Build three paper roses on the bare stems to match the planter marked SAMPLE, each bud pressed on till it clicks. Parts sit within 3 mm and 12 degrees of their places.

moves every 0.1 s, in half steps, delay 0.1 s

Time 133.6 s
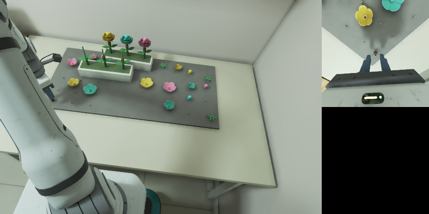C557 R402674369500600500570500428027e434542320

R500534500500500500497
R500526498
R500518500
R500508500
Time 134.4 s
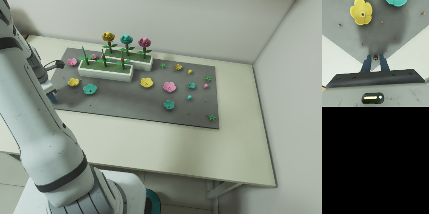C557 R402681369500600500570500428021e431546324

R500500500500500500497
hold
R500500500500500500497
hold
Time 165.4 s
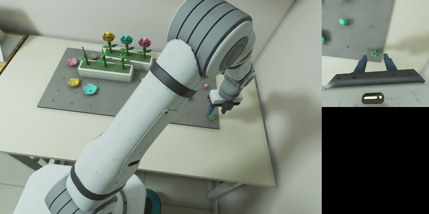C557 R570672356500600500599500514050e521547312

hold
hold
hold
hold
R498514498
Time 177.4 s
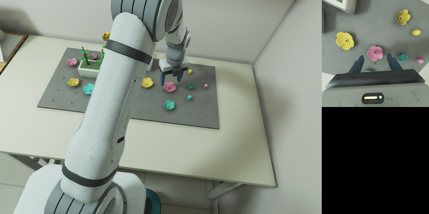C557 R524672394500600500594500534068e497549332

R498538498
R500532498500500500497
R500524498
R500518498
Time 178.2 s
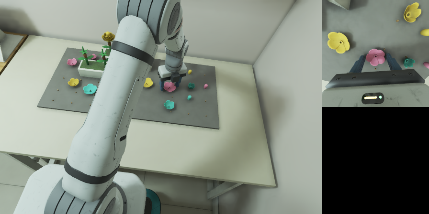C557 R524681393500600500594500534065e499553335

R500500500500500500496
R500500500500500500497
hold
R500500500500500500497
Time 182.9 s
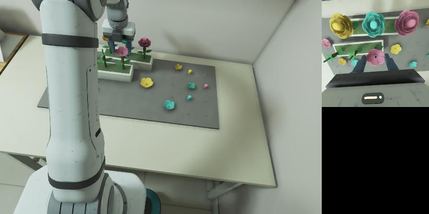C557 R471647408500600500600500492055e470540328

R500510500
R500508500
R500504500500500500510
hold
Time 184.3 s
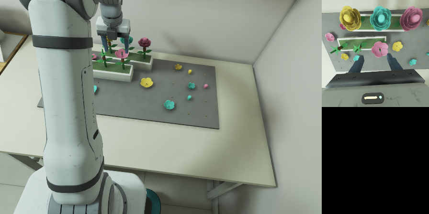C557 R465641403500600500600500498069e467536323

R411536436500466500500
R416554440500466500500
R427574448500466502500
R442590459498466502500
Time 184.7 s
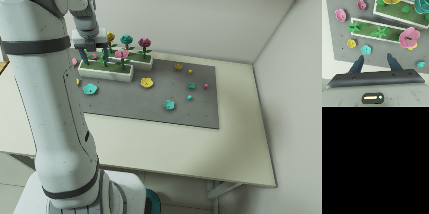C557 R447647391501600500598499521069e460533317

R460598472498470502500
R476592484500476500500
R489570492502486500500
R496548497500492500500
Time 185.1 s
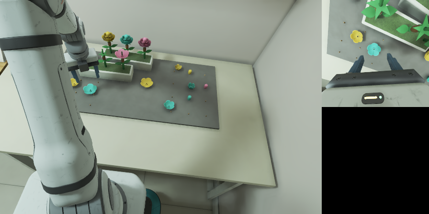C557 R438665384500600500591500541069e454538324

R500524500
R500508500
hold
hold
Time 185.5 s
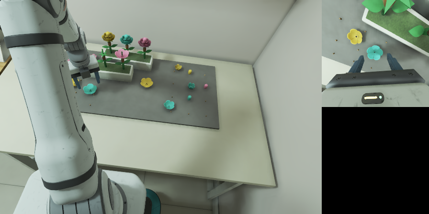C557 R438672384500600499590500544069e453541327

hold
hold
hold
R500514500
R498530500
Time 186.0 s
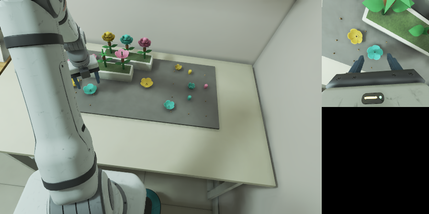C557 R437672384500600500590500544069e453541327

R498538500
R498534500500500500497
R500524500
R500518500
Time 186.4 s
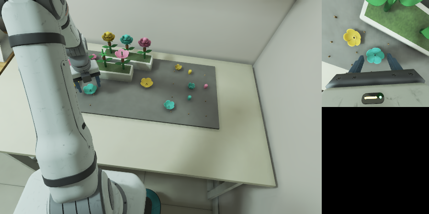C557 R437679384500600499590500544069e451544331

hold
hold
R500500500
R500500500502500500497
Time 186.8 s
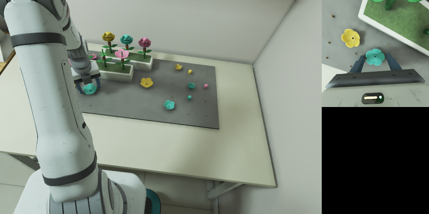C557 R437681384500600499590500544066e451546332

R500500500500500500496
R500498500500500500497
hold
R500500500500500500497
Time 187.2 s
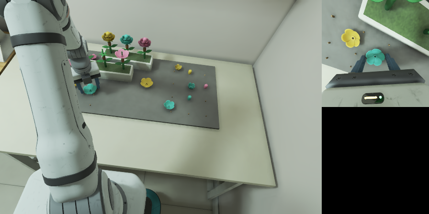C557 R437681384500600500590500544060e451546332

hold
R500500500500500500497
hold
hold
hold
R500500500500500500497
R500500500500500500496
R500500500500500500508
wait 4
R500478500
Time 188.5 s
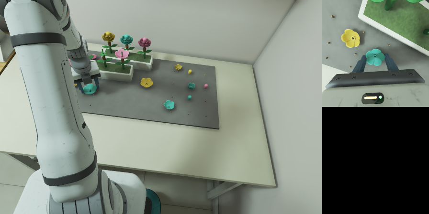C557 R437681384500600500590500544055e451546332

R502452500500498500500
R503420505
R507404509500496500500
R513394522500496500500
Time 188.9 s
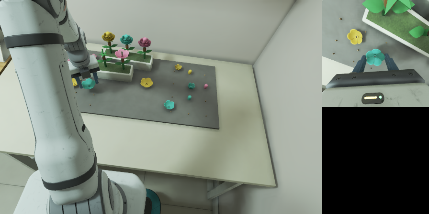C557 R438670385500600500589500545055e452541327

R518392529500496500500
R524396542500496500500
R531402551500494500500
R537412564
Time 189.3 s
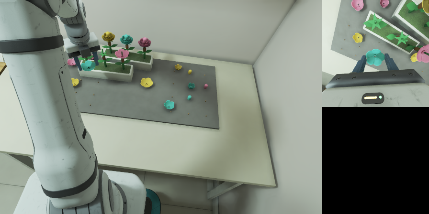C557 R441649391500600500588500548055e457534319

R541426573500496500500
R543458573500496500500
R540490569500496500500
R526518544
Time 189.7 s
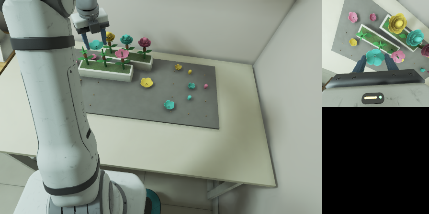C557 R450636405499600500586501551055e461535321

R509528520
R502522502
hold
hold
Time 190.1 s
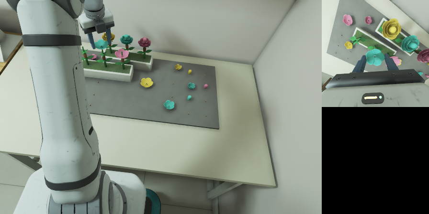C557 R452640410500600500586500551055e462539327

hold
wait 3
R498502500
R498506500
R500510500
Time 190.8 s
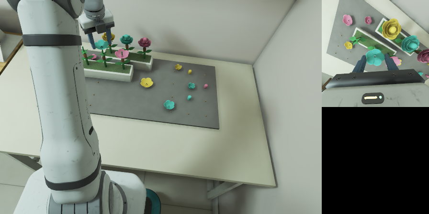C557 R452641410500600500586500551055e462539327

R500512498
R500512498
R500512500
R500512500
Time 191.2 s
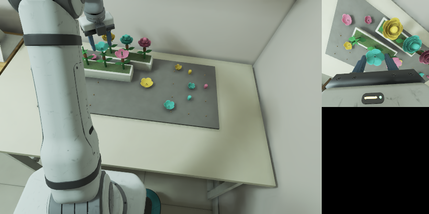C557 R452643409500600500586500551055e462540328

R500512500
R500512500
R500512500
R500512500
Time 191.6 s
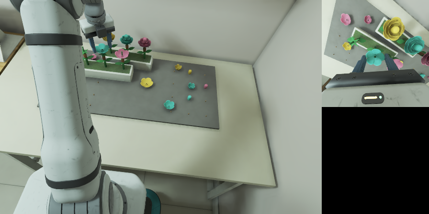C557 R452646410500600500586500551055e461541329

R500510500
R500510500
R500510500
R500508500
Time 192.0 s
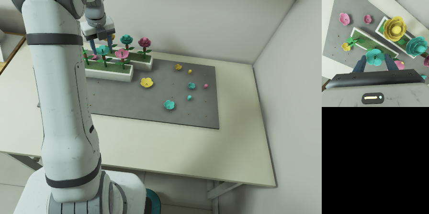C557 R452648410500600500586500551055e461542330

R500504498500500500510
hold
hold
hold
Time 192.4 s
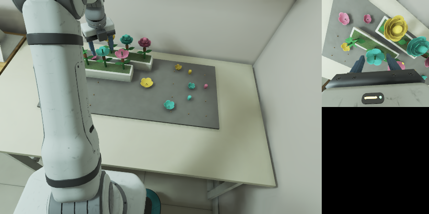C557 R452649409500600500586500551065e461542330

hold
R500500500
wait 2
R500478500
R507456497500498500504
R538448490500490500500
R571458483500482500500
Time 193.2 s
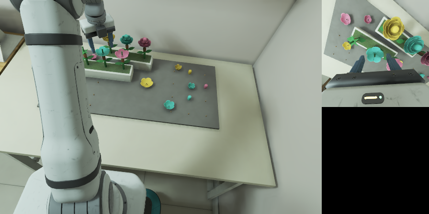C557 R453643409500600500585500552065e462540328

R599478477500478500500
R605496474500474500500
R608514472500472498500
R605528474498470498500
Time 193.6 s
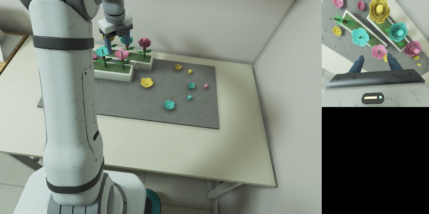C557 R472640405499600500576500565069e469536323

R599546475498470500500
R589562477500470500500
R574582481500470500500
R557590485500472498500
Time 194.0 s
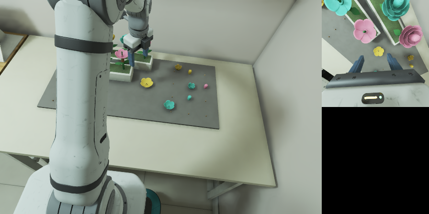C557 R491650400499600500560501580069e478537324

R538594490500476498500
R521584495500480498500
R509566497500488500500
R502544498500494500500
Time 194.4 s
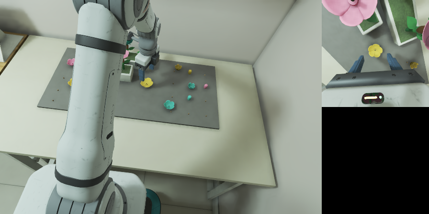C557 R498668398500600499547501589069e483544331

R500522500
hold
hold
hold
hold
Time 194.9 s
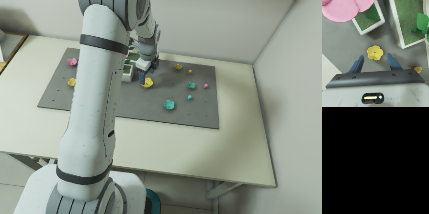C557 R498672398500600499545501589069e484547334

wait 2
R500514498500498500500
R500528498
R500538498
R500534500502500500497
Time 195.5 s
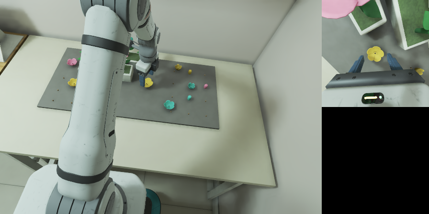C557 R498676398500600499545501589069e484548336

R500526500
R500516500
R500508500
hold
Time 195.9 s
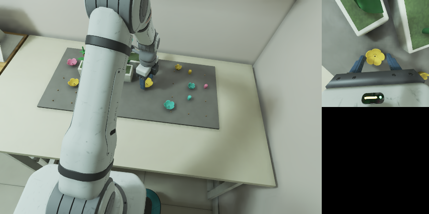C557 R498681398500600500545500589066e485551338

R500500500
R500500500500500500497
hold
R500500500500500500497
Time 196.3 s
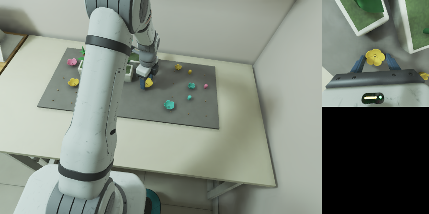C557 R498681398500600500545500589063e485551338

hold
R500500500500500500497
hold
R500498500500500500497
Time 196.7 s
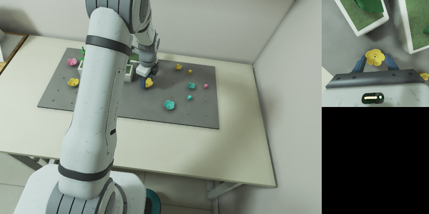C557 R498681398500600500545500589057e485551338

hold
hold
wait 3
R500478498
R500450498
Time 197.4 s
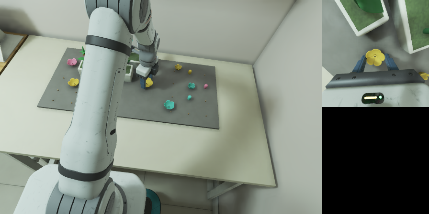C557 R498681398500600500545500589055e485551338

R500416500500502500500
R498396500
R490386502500508500500
R477386505500514500500
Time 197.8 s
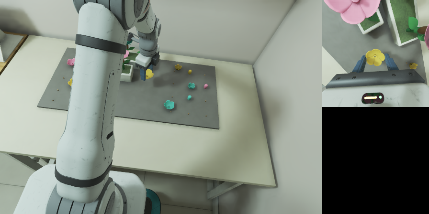C557 R498664398500600500546500589055e483544331

R454396509498520500500
R431408514498522500500
R410424518500524500500
R400438519500526500500
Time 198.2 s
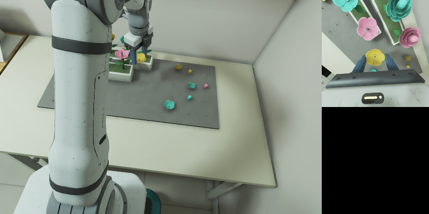C557 R487643400500600500558500582055e478536322

R393454522500526500500
R387466523500526502500
R385478525500526502500
R383486522500524502500
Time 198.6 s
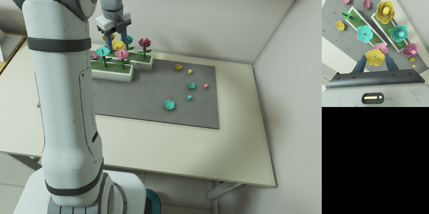C557 R466634404500600500572500570055e469534320

R383496522500524500500
R383504522500522500500
R393516522500520500500
R410526518500516502500
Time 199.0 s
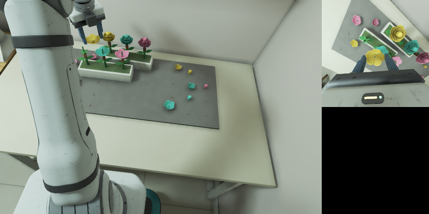C557 R442634409501600500582500557055e459538324

R442534511500510502500
R471532506
R492520501502502500500
R500508500
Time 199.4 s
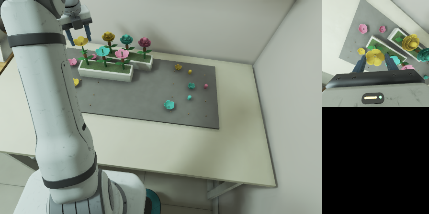C557 R432640411500600499585500552055e453542329

hold
hold
R500500500
hold
hold
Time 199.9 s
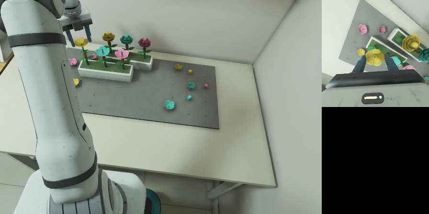C557 R432641411500600500586500552055e453542329

R500502500
R500506500
R500510500
R500510500
R500510500
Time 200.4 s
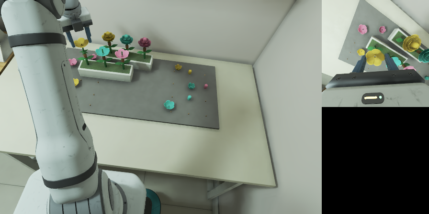C557 R432642411500600500586500552055e453543330

R500512498
R500512498
R500512500
R500512500
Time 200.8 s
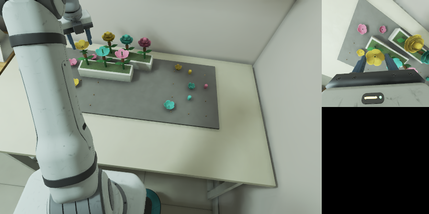C557 R432644411500600500586500552055e452543330

R500512500
R500512500
R500512500
R500512500
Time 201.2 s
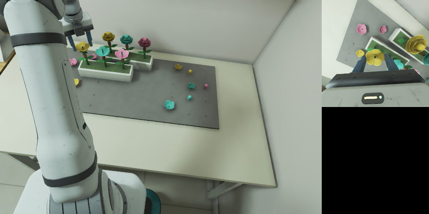C557 R432647411500600500586500552055e452544331

R500510500
R500508500
R500504498500500500510
hold
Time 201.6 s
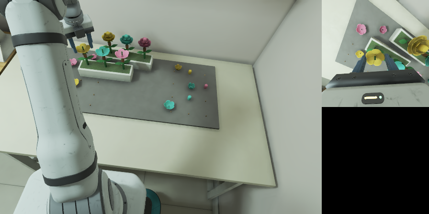C557 R432649411500600500586500552055e452545332

hold
hold
hold
hold
R498476502
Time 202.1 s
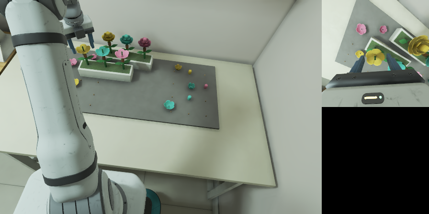C557 R432649411500600500586500552065e452545332

R493454505498504500497
R467442515496516499500
R441454529492530497500
R421480538490538496500
